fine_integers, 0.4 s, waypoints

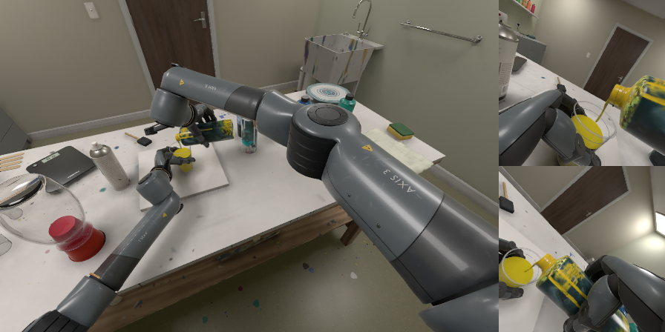R 705 96 1084, 17 -34 -92, 98 1 18, 56, tips 17 0 124, 26 72 125, 6 74 125, -15 75 121. L 719 203 979, 71 -54 -44, -61 -79 -2, 56, tips 16 2 124, 26 -70 125, 6 -71 124, -14 -68 121. Camera 132 -6 1495, 70 -5 -71, -7 -100 0
70460,9595,108383,19736,19330,-1713,5617,1698,48,12400,2582,7212,12472,560,7417,12480,-1513,7536,12100,71910,20291,97874,22842,-7999,14359,5604,1642,224,12424,2560,-6986,12482,560,-7074,12410,-1441,-6750,12128

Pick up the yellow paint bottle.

70459,9428,107331,20782,20041,-4,4141,1662,1759,12504,2485,6041,12243,560,6746,12346,-1513,7145,12027,71887,20283,97876,22834,-7990,14352,4137,1707,-215,12464,2556,-6732,12441,560,-6994,12387,-1437,-6515,12040
